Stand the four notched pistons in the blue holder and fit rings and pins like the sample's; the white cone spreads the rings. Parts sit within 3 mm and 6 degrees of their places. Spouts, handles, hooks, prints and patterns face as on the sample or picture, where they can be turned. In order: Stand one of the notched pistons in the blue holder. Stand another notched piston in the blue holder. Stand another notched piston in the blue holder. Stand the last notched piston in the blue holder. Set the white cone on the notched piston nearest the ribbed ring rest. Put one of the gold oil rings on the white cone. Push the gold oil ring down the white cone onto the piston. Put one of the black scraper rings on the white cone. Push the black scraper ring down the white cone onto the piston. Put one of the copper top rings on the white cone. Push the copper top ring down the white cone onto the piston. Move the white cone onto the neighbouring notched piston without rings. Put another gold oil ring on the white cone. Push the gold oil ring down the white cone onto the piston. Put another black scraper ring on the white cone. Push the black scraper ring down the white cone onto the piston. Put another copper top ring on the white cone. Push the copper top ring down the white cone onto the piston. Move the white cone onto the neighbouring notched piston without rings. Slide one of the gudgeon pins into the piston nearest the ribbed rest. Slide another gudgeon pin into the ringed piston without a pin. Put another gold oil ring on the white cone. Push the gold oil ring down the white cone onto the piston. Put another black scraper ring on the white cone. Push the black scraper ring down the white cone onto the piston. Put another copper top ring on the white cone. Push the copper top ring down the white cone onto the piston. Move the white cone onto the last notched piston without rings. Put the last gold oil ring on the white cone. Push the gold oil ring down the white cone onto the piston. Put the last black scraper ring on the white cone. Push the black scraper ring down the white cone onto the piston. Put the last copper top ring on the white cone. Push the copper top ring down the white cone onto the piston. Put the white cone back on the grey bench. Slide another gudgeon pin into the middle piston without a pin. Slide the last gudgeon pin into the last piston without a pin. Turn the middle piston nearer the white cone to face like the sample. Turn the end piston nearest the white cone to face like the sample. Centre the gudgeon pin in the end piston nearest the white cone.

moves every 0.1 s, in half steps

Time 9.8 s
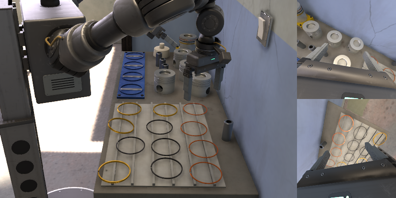C528 R541611463500600500419500442110e506532413 L528619606573565523531500405110e468536635

L496496499500502498500
hold
hold
L500504502 B500500500
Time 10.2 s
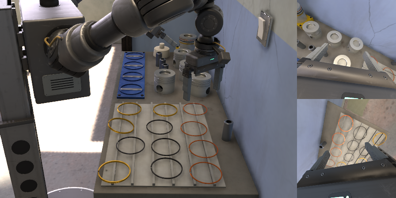C528 R541611463500600500419500442110e506532413 L528618605573564523530500405110e467536636

L498516500499500506500
L495532497497500513500
L494552493494500520500
L492568493491500526500
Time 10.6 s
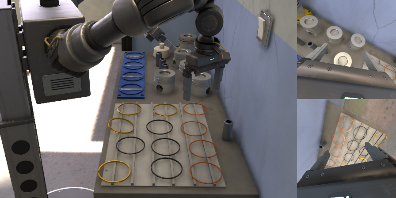C528 R541611463500600500419500442110e506532413 L527625605568571521530500405110e469540638

L490578494490500531500
L490582494490500531500
L490576494490500531500e516544509
L490570494492500528500e515540505
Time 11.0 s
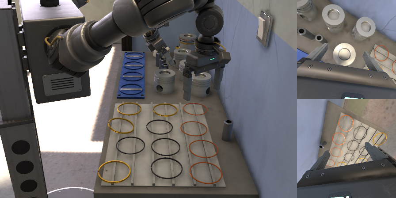C528 R541611463500600500419500442110e506532413 L525641604550585516530500405110e472550641

L492552493494500520500e513532501
L495534495495500513500e507522503
L498514498
hold
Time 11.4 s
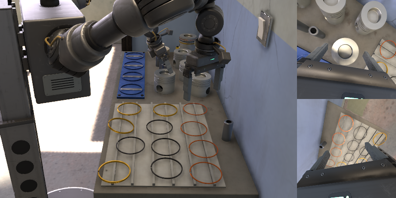C528 R541611463500600500419500442110e506532413 L524649603540591513530500405110e474555641

L498500500
hold
L500502500
L500516500
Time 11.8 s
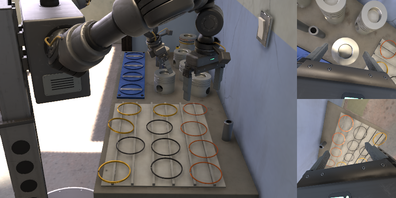C528 R541611463500600500419500442110e506532413 L524650603540591512530500405110e474555641

L500532500
L500542500
L500546500
L498540500
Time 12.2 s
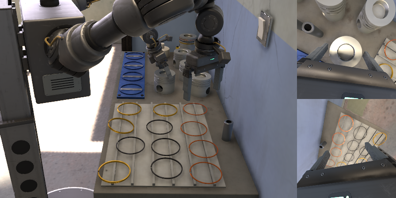C528 R541611463500600500419500442110e506532413 L524657603540591513530500405110e476562641

L498530500
L500516498
L500506498
L500500500
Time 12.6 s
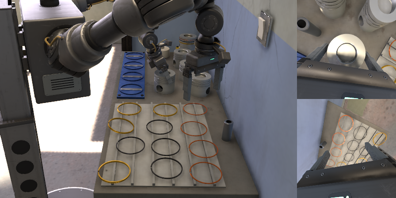C528 R541611463500600500419500442110e506532413 L524662602540591513530500405110e477565641

L498500500500502500473
hold
hold
hold
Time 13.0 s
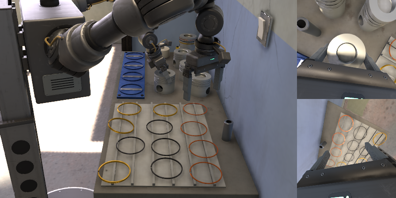C528 R541611463500600500419500442110e506532413 L524662602540591512529500404098e477565642

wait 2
L498478502
L495456505500504500500
L481440516498516500500
L461440529498528500500e436458561
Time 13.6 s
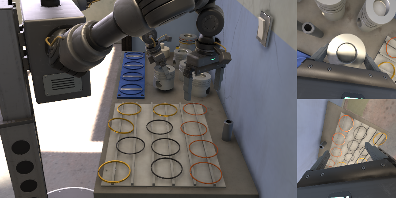C528 R541611463500600500419500442110e506532413 L522656604540591510525499403098e473561645

L453456537496534499500e422476574
L449478540496536499500
L450492542496538501500
L451496539496538501500
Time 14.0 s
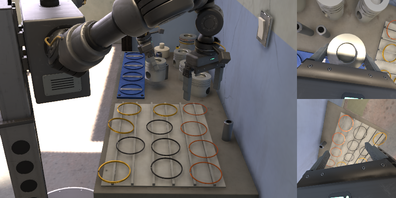C528 R541611463500600500419500442110e506532413 L512651612541591496498497400098e455559662

L450496535496538501500
L448496536496538501500
L447494538496538501500
L449494540496538499500
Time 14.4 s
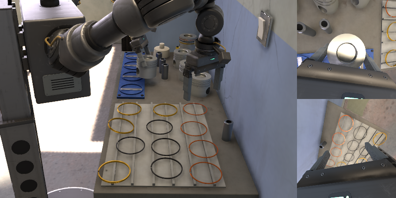C528 R541611463500600500419500442110e506532413 L501650620537591482470494405098e436565674

L449496540496538499500e413516533
L449498540496538501500e424512525
L447498540496538501500e430512517
L451502537496536501500e441514513
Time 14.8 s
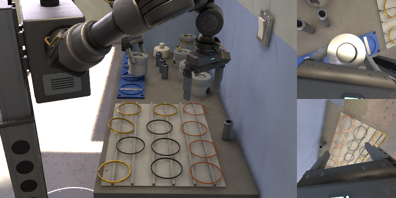C528 R541611463500600500419500442110e506532413 L490651628530591470445490417098e419568680

L465514526498524500500e465516508
L481522514500512500500e488514503
L493518506500506500500e495508503
hold
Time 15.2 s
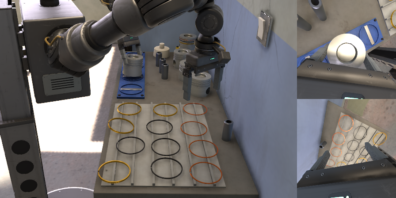C528 R541611463500600500419500442110e506532413 L485655632525590465435489425098e414571681

L500494498
hold
hold
L498502498
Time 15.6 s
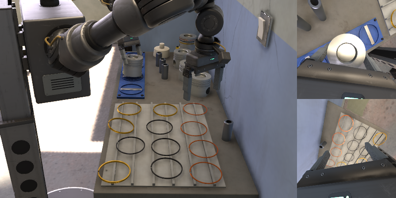C528 R541611463500600500419500442110e506532413 L485655632525590465435489425098e414571681

L497508497
L500506498500498500500
L502500500
L502496502500500498500
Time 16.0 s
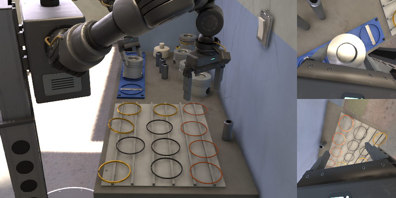C528 R541611463500600500419500442110e506532413 L485657632525590466435489424098e415572681

L500496502503500495500
L498502498507500492500
L495506495510500492500
L492506493508500492500
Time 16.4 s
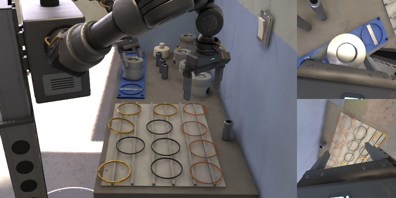C528 R541611463500600500419500442110e506532413 L485658632530591470435496424098e414573681

L495502495505500495500
L495500497502500498500
hold
hold
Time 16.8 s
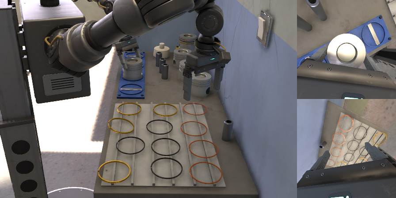C528 R541611463500600500419500442110e506532413 L484659631532591472435500424098e414573681

L500496498500500500500
hold
hold
L500500500500500500511
hold
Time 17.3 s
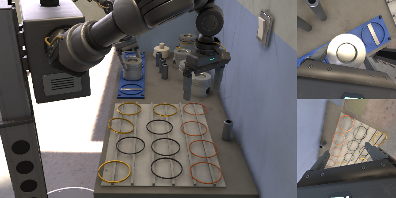C528 R541611463500600500419500442110e506532413 L484659631532591472435500424098e414573681

hold
hold
L498498500
L498482500
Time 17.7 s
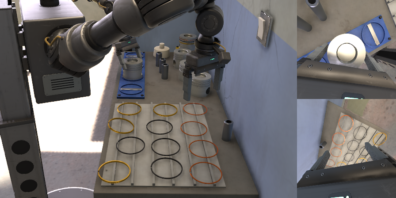C528 R541611463500600500419500442110e506532413 L484659631532591472435500424109e414573681

L502460498500498500500
L515434493500494500500
L530420485500486500500e518450490
L550428477500478500500e545444482
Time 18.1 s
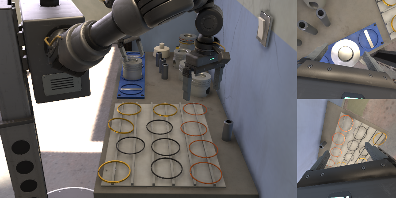C528 R541611463500600500419500442110e506532413 L486649630533590473438500422109e414567680

L567448469500470500500
L577470467500464500500
L577488467500464500500
L575500467500464500500
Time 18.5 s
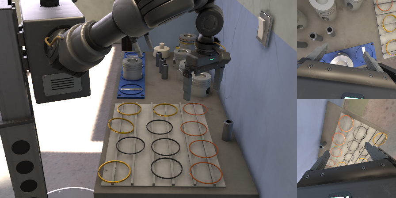C528 R541611463500600500419500442110e506532413 L500639624538591481457500410109e431558674

L573502468500462500500
L573504468500462500500
L571504468500464500500e586484442
L569504469502464498500e580480437
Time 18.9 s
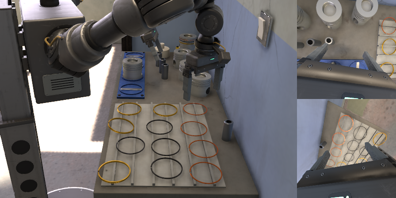C528 R541611463500600500419500442110e506532413 L516640617541591492483499401109e451555663

L569504469502464498500
L569504469500464500500
L569502469500464500500
L569502471500464500500
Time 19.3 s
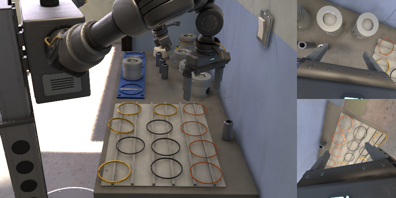C528 R541611463500600500419500442110e506532413 L531641611542591504509500400109e467553649

L569504469500462500500
L571504468500462498500
L571502468502464498500
L571504468502464500500
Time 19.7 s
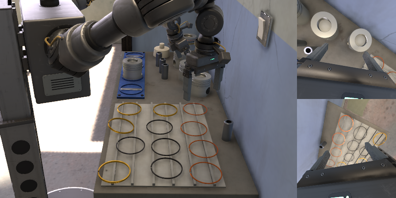C528 R541611463500600500419500442110e506532413 L548642604539591516539499408109e481556631

L570506466502464500500
L567514469500468500500
L560522473500472500500
L537530484500482498500
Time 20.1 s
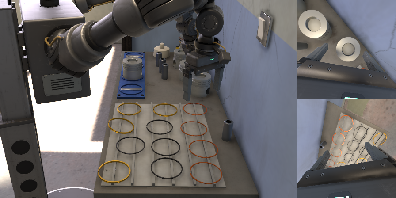C528 R541611463500600500419500442110e506532413 L563645597533591525561500420109e491563610

L515530495502492498500
L502518502
hold
L500500500
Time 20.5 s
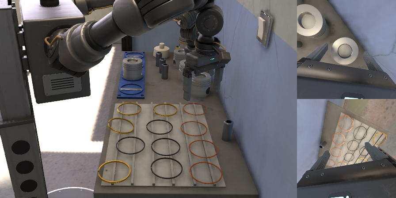C528 R541611463500600500419500442110e506532413 L565649596533591527564500423109e493566607

L500500500
L500502500
L500516502
L498532502
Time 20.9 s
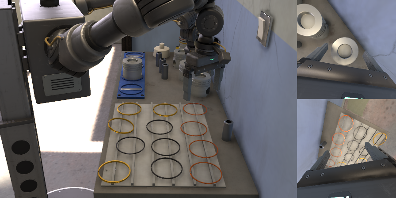C528 R541611463500600500419500442110e506532413 L565650596533590527563500423109e493567607

L498544502
L500546502
L500542500
L500532498
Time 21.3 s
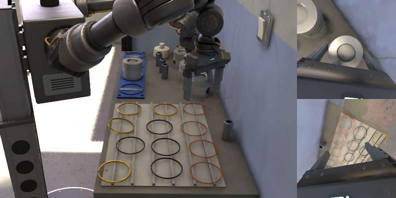C528 R541611463500600500419500442110e506532413 L565660596533591527563500423109e494574606

L498516500
L498506500
hold
L500500500500500500473
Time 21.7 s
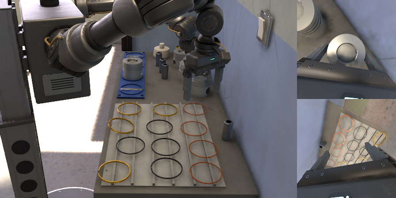C528 R541611463500600500419500442110e506532413 L565662596533590527563500423109e494575606

hold
hold
hold
hold
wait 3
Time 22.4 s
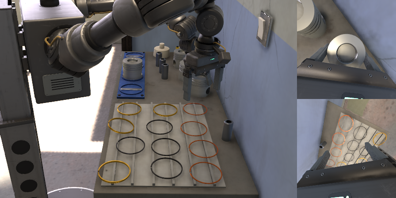C528 R541611463500600500419500442110e506532413 L565662596533590527563500423098e494575606

L494480499500498500500
L482464500500496500500e494464510
L449460503500488498500
L415466502497480497500
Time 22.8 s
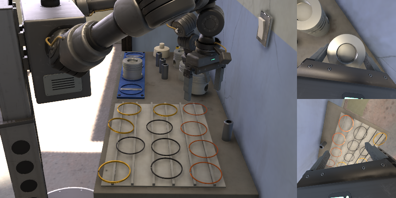C528 R541611463500600500419500442110e506532413 L560658596532591528567500425098e493570609

L396474502497476497500e482460547
L392482503497474497500e482454531
L390488504499474496500e483446514
L388488502500474498500e484442501
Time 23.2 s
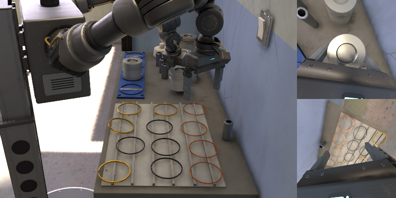C528 R541611463500600500419500442110e506532413 L541655597530590531577496437098e489561617

L386486502498474498500e485446495
L386486502498472498500e485446489
L386488504498472498500e488452482
L388488504499472496500e492462481
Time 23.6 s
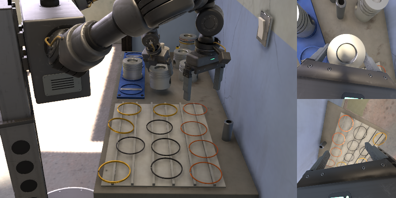C528 R541611463500600500419500442110e506532413 L514653597525590535589493455098e486550616

L388488502499474496500e492462471
L388488502500474498500e491458461
L394490503498474498500e493468460
L404496501498478498500e500486463
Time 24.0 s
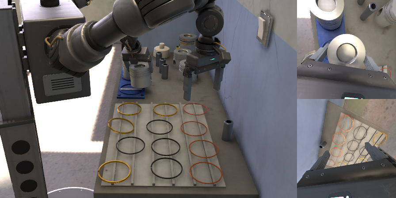C528 R541611463500600500419500442110e506532413 L491651597520590538596490473098e484543609

L437510502500486500500e510510471
L469522501500492500500e514524479
L492518500e510518488
Le501502494
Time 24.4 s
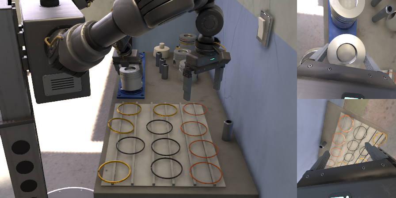C528 R541611463500600500419500442110e506532413 L483655597518590539597489480098e487546605

hold
hold
L498494498
hold
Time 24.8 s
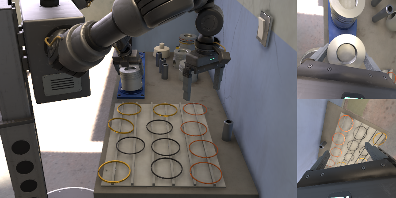C528 R541611463500600500419500442110e506532413 L483655597518590539597489480098e487546605

L498500500
L498506500
L496508501502500500500
L494504501
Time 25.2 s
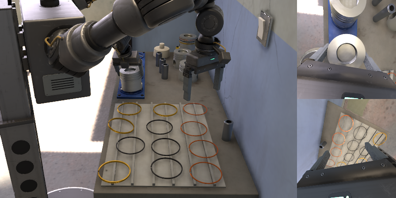C528 R541611463500600500419500442110e506532413 L483656597518590539597489480098e488548605

L494498501500500502500
L494496501501500504500
L498500500501500506500
L503504497504500509500
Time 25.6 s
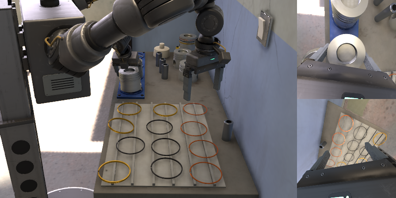C528 R541611463500600500419500442110e506532413 L482657598516590540598492480098e488549605

L507506496505500513500
L508506498503500512500
hold
L500498500
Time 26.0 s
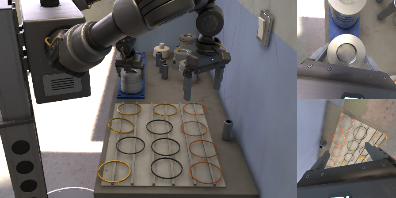C528 R541611463500600500419500442110e506532413 L483659598508591542598500480098e488550606

hold
L500498498
hold
L500498498500500500500
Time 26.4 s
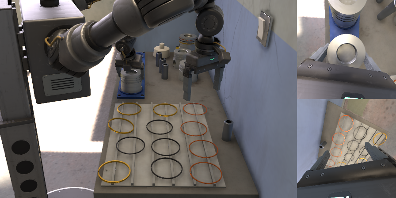C528 R541611463500600500419500442110e506532413 L483659597509591542598500480098e488550606

L500502500500500500511
hold
hold
hold
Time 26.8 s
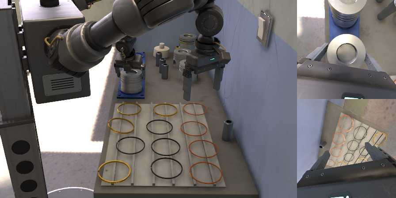C528 R541611463500600500419500442110e506532413 L483659597509591542598500480109e488551606

L500496500
L500478500
L502454502500502500500
L516430509500508500500
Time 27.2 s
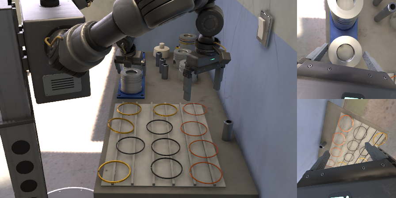C528 R541611463500600500419500442110e506532413 L484655598509591542598500480109e486546607

L535418519500514500500
L560428532500524500500e450438554
L581452542500532502500e460466560
L594478547500538500500e472494561
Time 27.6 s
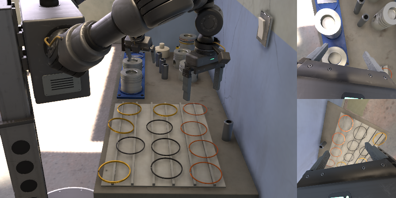C528 R541611463500600500419500442110e506532413 L498640605516591539592500461109e477534617

L597496549500540500500e482514559
L594504547500538500500e488522556
L594506547500538498500e490530555
L594508547500540498500e491546563
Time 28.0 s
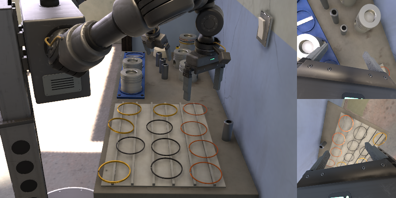C528 R541611463500600500419500442110e506532413 L518640615526591532577500436109e473538630

L594508547502540498500e493552561
L594508547502540498500e492558559
L594508545500540498500
L594508545500540498500
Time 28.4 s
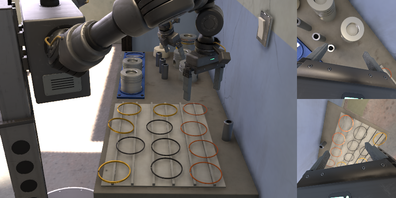C528 R541611463500600500419500442110e506532413 L538642626535591523555500417109e472549641

L594508545500538498500e504542520
L587516540500536498500e513550512
L575526535500532498500e517548502
L550534522500520498500e516542499
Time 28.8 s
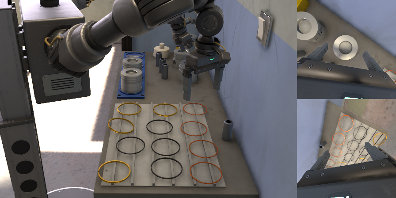C528 R541611463500600500419500442110e506532413 L554645633539591515535500407109e473558644

L523534509500510500500
L506524501
hold
hold
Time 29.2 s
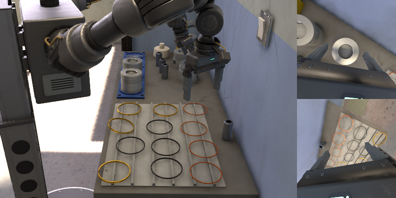C528 R541611463500600500419500442110e506532413 L557649635540591513531500405109e475562643

hold
L500518498
L500534498
L498546498
